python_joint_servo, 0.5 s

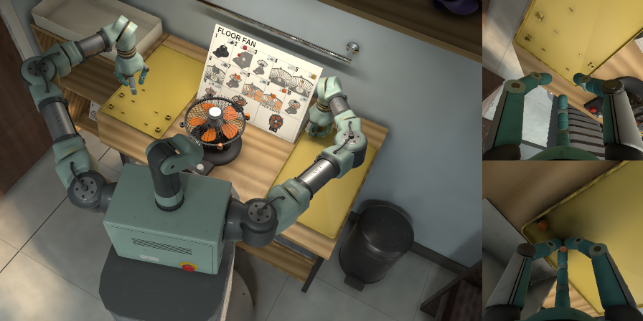R joints 88 42 -101 62 -114 94 -20, 603 -372 804, 0 0 -100, -98 -20 0, 8, tips 0 -11 146, 11 6 146, -11 6 146. L joints 110 43 -107 86 -110 107 -32, 548 287 959, 0 0 -100, 78 -62 -1, 40, tips 0 28 147, 24 -14 146, -24 -14 146. Torso joints 287. Base. Camera -461 -213 2167, 54 6 -84, 18 -98 5
right.servo_j([1.536, 0.727, -1.757, 1.081, -1.985, 1.640, -0.345])
right.gripper.move(0.008)
right.move_thumb(0.000, -0.011, 0.146)
right.move_index(0.011, 0.006, 0.146)
right.move_middle(-0.011, 0.006, 0.146)
left.servo_j([1.915, 0.753, -1.862, 1.502, -1.917, 1.867, -0.556])
left.gripper.move(0.040)
left.move_thumb(0.000, 0.028, 0.147)
left.move_index(0.024, -0.014, 0.146)
left.move_middle(-0.024, -0.014, 0.146)
torso.move(0.287)
base.move(0.000, 0.000, 0.000)

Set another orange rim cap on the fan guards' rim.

right.servo_j([1.704, 0.911, -1.790, 1.664, -2.035, 1.742, -0.357])
right.gripper.move(0.000)
right.move_thumb(0.000, -0.003, 0.142)
right.move_index(0.001, 0.001, 0.141)
right.move_middle(-0.001, 0.001, 0.141)
left.servo_j([1.914, 0.753, -1.862, 1.498, -1.916, 1.867, -0.559])
left.move_middle(-0.023, -0.013, 0.146)
